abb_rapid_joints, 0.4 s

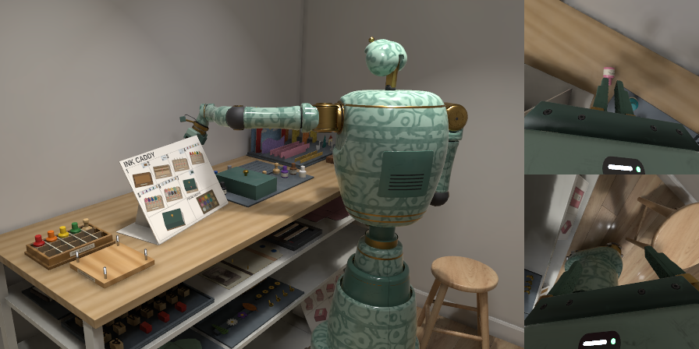R joints 1 -1 -4 101 38 -118 43, 351 -216 691, 0 0 -100, 0 -100 0, 110. L joints 84 84 -84 67 91 -95 -103, 380 756 985, -6 47 -88, 86 -42 -28, 12. Torso joints 335. Base. Camera -1596 676 1573, 94 -12 -32, -12 -99 2
T_ROB_R: MoveAbsJ [1.4,-0.9,-3.9,100.9,38.2,-117.5,43.2], vmax, fine, tool0;
T_ROB_R: g_MoveTo 110.0;
T_ROB_L: MoveAbsJ [84.1,83.8,-84.3,67.5,91.5,-94.8,-103.0], vmax, fine, tool0;
T_ROB_L: g_MoveTo 12.2;
Set_torso [335.3];
Set_base [0.0,0.0,0.0];

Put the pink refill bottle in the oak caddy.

T_ROB_L: MoveAbsJ [80.2,87.1,-86.2,71.3,86.1,-82.8,-96.5], vmax, fine, tool0;
T_ROB_L: g_MoveTo 46.2;
